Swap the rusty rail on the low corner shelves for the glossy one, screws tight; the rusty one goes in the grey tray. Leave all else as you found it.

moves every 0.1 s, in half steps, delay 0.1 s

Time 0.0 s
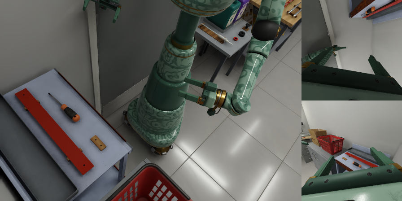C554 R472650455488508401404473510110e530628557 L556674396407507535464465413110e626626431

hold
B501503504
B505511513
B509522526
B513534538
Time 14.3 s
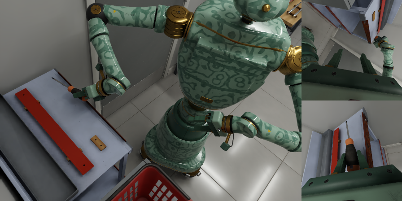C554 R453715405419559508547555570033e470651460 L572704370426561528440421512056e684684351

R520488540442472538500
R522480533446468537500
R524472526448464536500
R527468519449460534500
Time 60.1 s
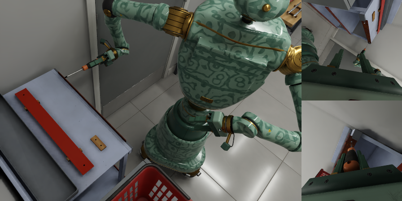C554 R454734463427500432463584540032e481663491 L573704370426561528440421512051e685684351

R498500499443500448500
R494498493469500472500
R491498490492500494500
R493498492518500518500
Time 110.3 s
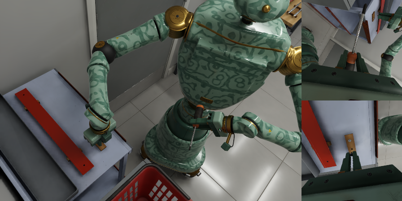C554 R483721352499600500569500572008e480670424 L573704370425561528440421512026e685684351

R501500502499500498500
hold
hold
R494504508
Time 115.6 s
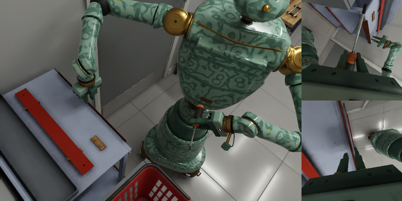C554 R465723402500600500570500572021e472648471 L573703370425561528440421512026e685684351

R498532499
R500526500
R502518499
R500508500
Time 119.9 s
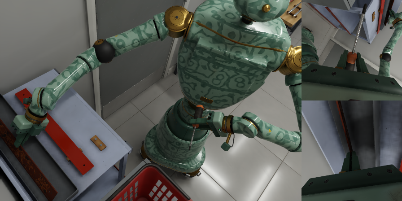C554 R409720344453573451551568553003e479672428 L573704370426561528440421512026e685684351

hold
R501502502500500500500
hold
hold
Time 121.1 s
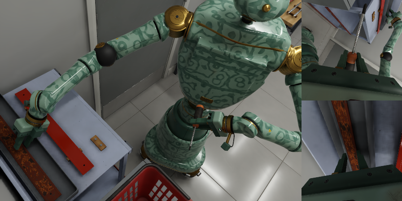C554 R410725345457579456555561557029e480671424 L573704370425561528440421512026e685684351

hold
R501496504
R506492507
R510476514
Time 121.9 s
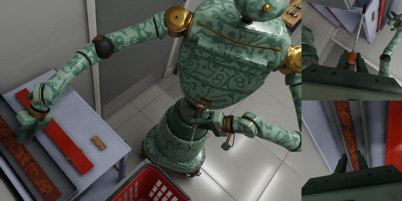C554 R414715350458580457556560557029e477670433 L573703370425561528440421512026e685684351

R544480543524500476500
R551500552532498468500
R554512555537498462500
R553520553540500459500
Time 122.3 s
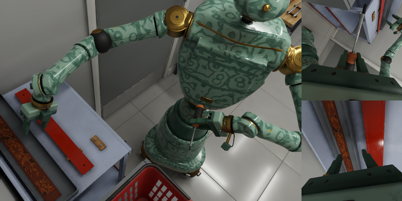C554 R423712359473592472564539566060e474666437 L573704370425561528440421512026e685684351

R547522547541500461500
R535518533532498468500
R523512520522498477500
R512506511513500488500
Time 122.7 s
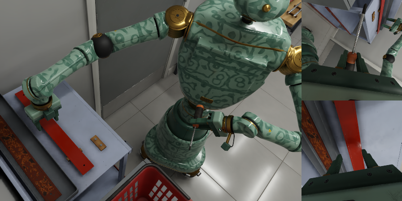C554 R431717367497600496570505572060e476664428 L573704370425561528440421512026e685684351

hold
R502498501
hold
R500502500
R500514500
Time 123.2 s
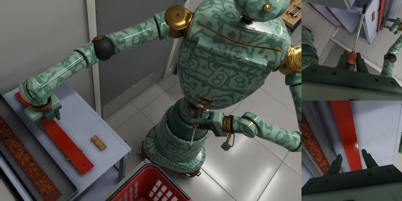C554 R432717368500600500570500572060e478664424 L573703370425561528440421512026e685684351

R500528500501502502500
R501536502
R501536502
R500528500
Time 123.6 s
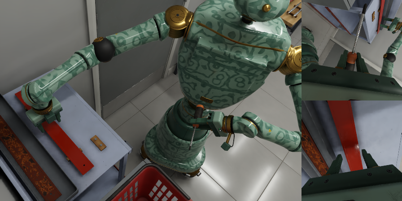C554 R432722368499600500570500571060e479665424 L573704370425561528440421512026e685684351

R500516500
R500508500
R501502502
hold
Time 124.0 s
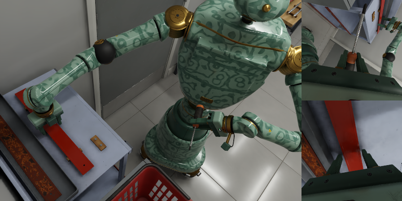C554 R432727368499600500570500571060e479667423 L573703370425561528440421512026e685684351

hold
hold
R500498500502500499460
R500498500502500499460
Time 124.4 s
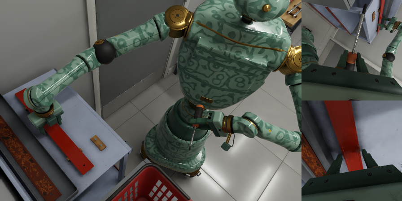C554 R432727368499600500570500571056e479667423 L573703370425561528440421512026e685684351

R500498500500500500490
R500498500500500500490
R501498502500500500490
hold
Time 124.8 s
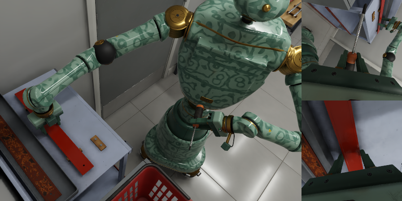C554 R432727368500600501570500571052e480667422 L573703370425561528440421512026e685684351

hold
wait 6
R502490501
R503480503
R506464505499500502500
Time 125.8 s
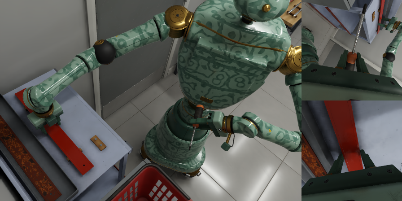C554 R432726368500600501570500571052e479667423 L573704370425561528440421512026e685684351

R509452503497500503500
R520450498489502512500e474488560
R532458488481506520500e474494581
R544470487473506529500
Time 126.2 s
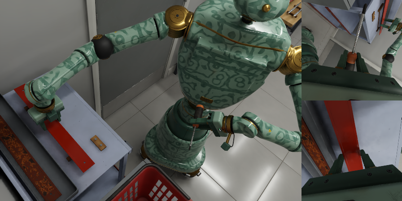C554 R434718368495600497571506570052e476665430 L573704370425561528440421512026e685684351

R546478486468506532500
R543482496468504534500
R539482505470504534500
R537482518469502536500
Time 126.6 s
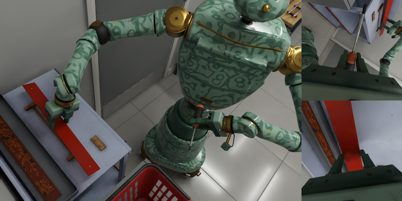C554 R442713366471593478569536562052e472664449 L573703370425561528440421512026e685684351

R534484530467502537500
R531486543469500536500
R530486552470500538500
R528488559470498538500
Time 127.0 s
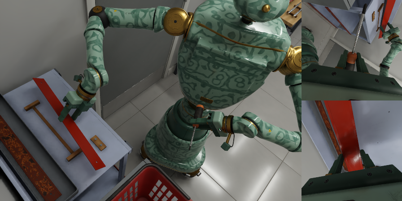C554 R449710371447575459557566549052e471657465 L573703370425561528440421512026e685684351

R528492565470498538500
R527496569471496538500
R525500570471496536500
R525508572469494536500
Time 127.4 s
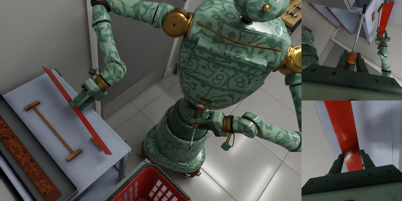C554 R455709385432547445535588533052e472646474 L573703370425561528440421512026e685684351

R529516571467492537500
R533524561467490535500
R533532549470488532500
R526536530478492523500
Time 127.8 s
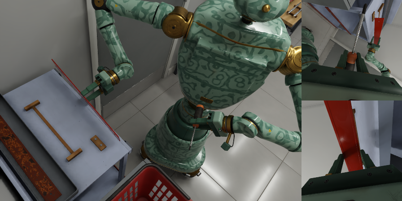C554 R461712399428516432510599512052e473650475 L573703370425561528440421512026e685684351

R514534513487496512500
R502526501
R499518498
hold
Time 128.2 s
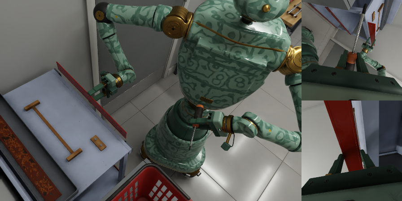C554 R465719403430500428499600501052e474662475 L573703370425561528440421512026e685684351

R500502500
hold
R500498500
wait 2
R502502499499498502500
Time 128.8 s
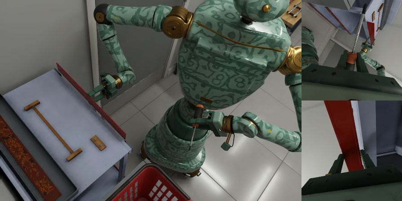C554 R465721403430501429500600501052e474663474 L573703370425561528440421512026e685684351

R501506498499498504500
R501508498
R502508499
R502508499
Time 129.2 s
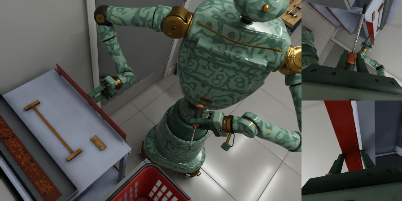C554 R465722402431499428498600501052e475664474 L573704370425561528440421512026e685684351

R502506499
R503502497498500501500
R507500496
R505502496498500499500
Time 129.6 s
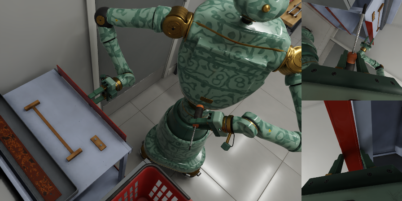C554 R465724402431499428498600501052e475666474 L573703370425561528440421512026e685684351

R502504499
R498502501
R496500499
R495498497
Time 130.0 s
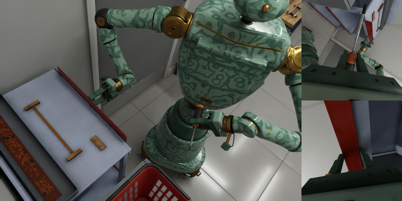C554 R465725401431499428499600500052e475667474 L573703370425561528440421512026e685684351

R495498497
hold
R497502497
R498504499
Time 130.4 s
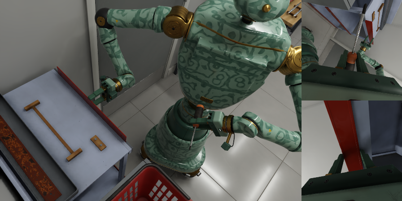C554 R465725401431499428499600500052e475667474 L573703370425561528440421512026e685684351

R498504501
R500502500
hold
hold
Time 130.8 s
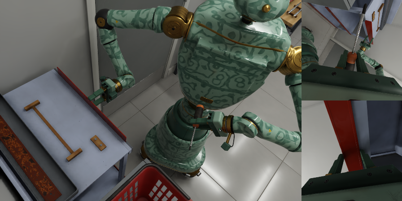C554 R465726401431499428499600500052e476668473 L573704370425561528440421512026e685684351

hold
R498506501
R500514500
R500520500
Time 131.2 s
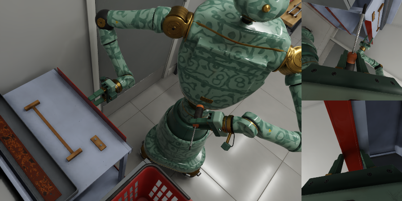C554 R465727401431499428498600500052e476669473 L573703370425561528440421512026e685684351

R500522500
R500522500
R500520500
R500514500
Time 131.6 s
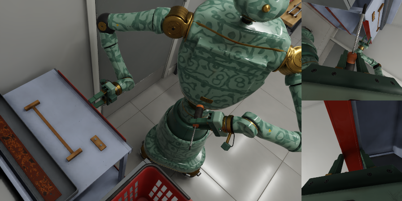C554 R465732401431499428498600500052e477672473 L573703370425561528440421512026e685684351

R500510500
hold
R500502500
hold
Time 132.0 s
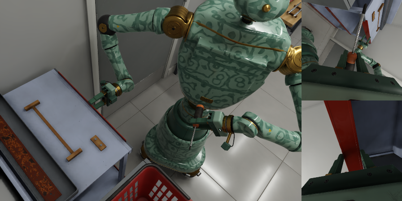C554 R465733401431498428499600499052e478674472 L573703370425561528440421512026e685684351

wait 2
R500500500502500499514
hold
R500498500
hold
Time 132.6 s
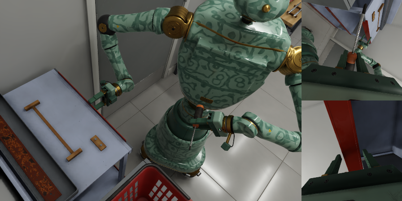C554 R465733401431499428499600499066e478674472 L573704370425561528440421512026e685684351

hold
R506500505
R512498511
R520490519498502501500
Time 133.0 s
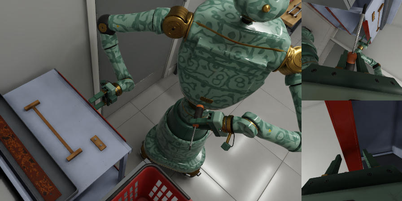C554 R466733402431499428499600500066e477674473 L573703370425561528440421512026e685684351

R529478521498506499460
R539452511494512495460
R542424494493518492466e495486497
R540414465495520485500e492488486
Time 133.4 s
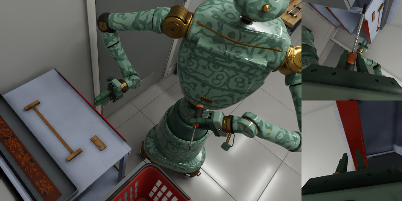C554 R472726405427499432501600497026e478673474 L573703370425561528440421512026e685684351

R536418439500518477500
R529438421507512469500
R520460411515506464500
R513482404524498460500
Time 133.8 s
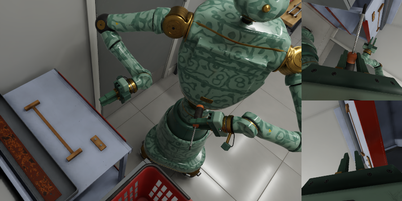C554 R479712391420516441520598499018e476672470 L573704370425561528440421512026e685684351

R510496401530492454500
R508508406535488450500
R506514415540486451500
R504516428540486453500
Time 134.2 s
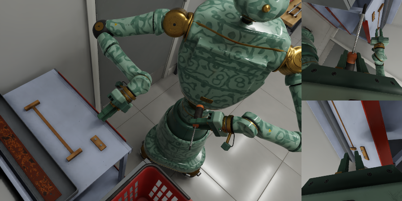C554 R481712371434553446549584522018e475672460 L573703370425561528440421512026e685684351

R505518440539486455500
R504520449543484454500e501494439
R506520457547484455500
R506520465549484454500
